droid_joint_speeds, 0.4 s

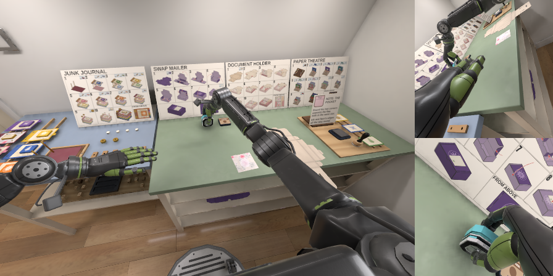R joints 68 11 -40 45 37 -63 14, 723 -149 844, 1 7 -100, 99 11 2, 33, tips 17 22 125, 23 70 125, 6 69 125, -10 43 56, -22 42 51. L joints 57 74 -65 118 112 -42 -43, 408 184 880, 11 -28 -95, -34 89 -30, 30, tips 56 -103 75, 27 -143 97, 4 -153 102, -18 -145 98, -40 -123 85. Torso joints 342. Base. Head -12 44. Camera 103 -16 1315, 70 -15 -70, -21 -98 0

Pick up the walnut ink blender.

[0.00, -0.01, 0.00, -0.03, 0.00, 0.02, -0.02, 0.81, 0.000, 0.000, 0.000, 0.000, 0.000, 0.000, 0.000, 0.000, 0.000, 0.000, 0.000, 0.000, 0.000, 0.000, 0.000, 0.00, 0.00, 0.00, 0.00, 0.00, 0.00, 0.00, 0.68, 0.000, 0.000, 0.000, 0.000, 0.000, 0.000, 0.000, 0.000, 0.000, 0.000, 0.000, 0.000, 0.000, 0.000, 0.000, 0.000, 0.000, 0.000, 0.000, 0.00, 0.00]
